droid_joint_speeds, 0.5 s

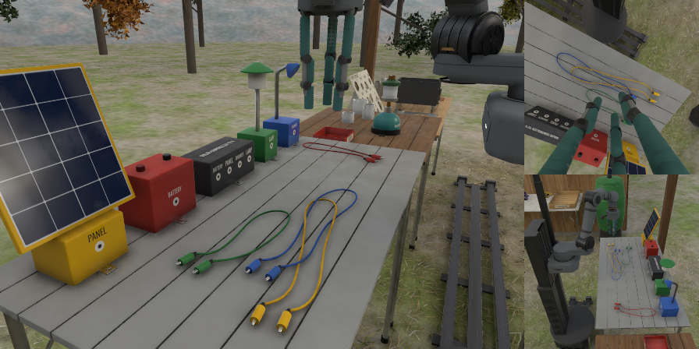R joints 0 -55 16 97 -22 79 -36, 415 278 1078, 0 0 -100, -93 37 0, 40. Torso joints 789. Base. Camera 217 903 1195, 42 -83 -36, -89 -45 0

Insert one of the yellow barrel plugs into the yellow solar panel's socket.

[0.00, 0.00, 0.00, 0.00, 0.00, 0.00, 0.00, 0.69, 0.000, 0.005, 0.278, 0.004]
